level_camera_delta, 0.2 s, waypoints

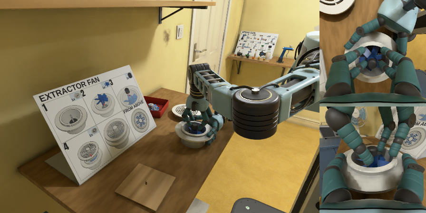R 163 477 734, -81 11 -58, -59 -1 81, 112, tips 20 -68 130, 19 71 129, -19 70 130, -19 -70 129. L 160 439 740, 9 98 17, 89 0 -46, 32, tips 19 24 131, 19 -24 131, -19 -21 130, -19 21 131. Base. Camera 520, 1 45 89, 100 -2 0

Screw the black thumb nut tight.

R500505500500500499500t498500500i500500500m500501500r500500500 L488500502500427500503t500502500i500498500m500494500r500505500
